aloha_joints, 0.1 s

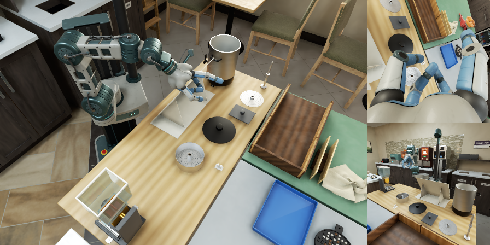R joints 12 -76 -13 108 -2 41 89, 412 369 1166, 28 63 -72, 91 -41 0, 38, tips 0 -29 157, 100 0 154, 0 28 157, 15 0 138. Torso joints 570. Base. Camera 1052 59 1862, -58 22 -78, 34 94 1
[0.210, -1.322, -0.225, 1.889, -0.034, 0.710, 1.560, 0.24, 0.000, -0.029, 0.157, 0.100, 0.000, 0.154, 0.000, 0.028, 0.157, 0.015, 0.000, 0.138, 0.570, 0.000, 0.000, 0.000]

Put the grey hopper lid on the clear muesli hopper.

[0.110, -1.321, -0.142, 1.848, 0.010, 0.678, 1.564, 0.24, 0.000, -0.029, 0.157, 0.101, 0.000, 0.154, 0.000, 0.028, 0.157, 0.017, 0.000, 0.134, 0.570, 0.000, 0.000, 0.000]
